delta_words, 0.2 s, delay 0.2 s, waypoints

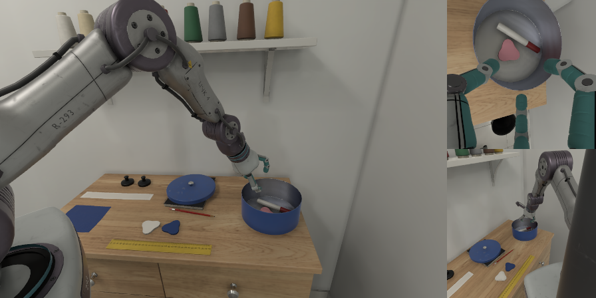R 87 318 526, 42 81 40, 80 -13 -58, 55, tips 0 -34 123, 30 17 123, -30 17 123. Camera 494, -1 39 92, 100 3 0

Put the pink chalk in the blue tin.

R left 21 up 38 near 20 tipaway 6 tipright 6 close 1t500501500i500500501m500500500
